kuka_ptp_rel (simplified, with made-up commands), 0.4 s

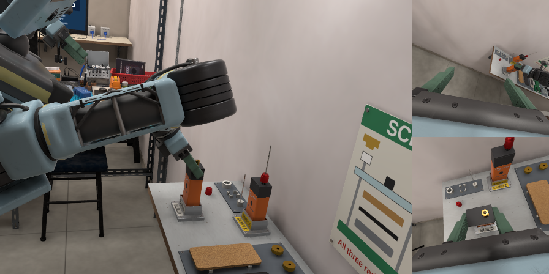R joints 144 23 -114 118 -115 80 113, 539 -105 128, 60 -15 -79, -25 -97 0, 51. L joints 35 73 50 136 104 -90 -137, 374 357 315, 66 -38 -65, -18 -92 35, 110. Torso joints 341. Base. Camera 37 -884 552, 52 78 -34, 85 -52 12

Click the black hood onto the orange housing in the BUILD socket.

R: PTP_REL {A1 -0.99, A2 -0.22, A3 -0.51, A4 0.07, A5 -1.20, A6 -0.13, A7 0.79}
R: GRIP(41.5)
L: PTP_REL {A1 -0.02, A2 0.04, A3 -0.06, A4 -0.03, A5 -0.03, A6 0.06, A7 -0.01}
